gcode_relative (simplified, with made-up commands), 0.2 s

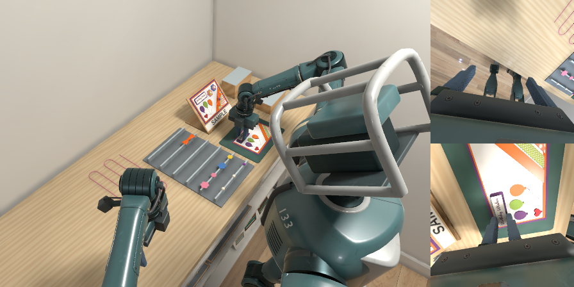R 315 -506 26, 0 1 -100, -96 29 0, 19. L 402 110 229, 0 0 -100, 0 -100 0, 110. Base. Camera 173 421 920, 18 -68 -71, -96 -29 2

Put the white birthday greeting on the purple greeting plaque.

T1 G91 G1 X-0.3 Y0.0 Z-3.0 A0.0 B0.0 C0.0 S14.3
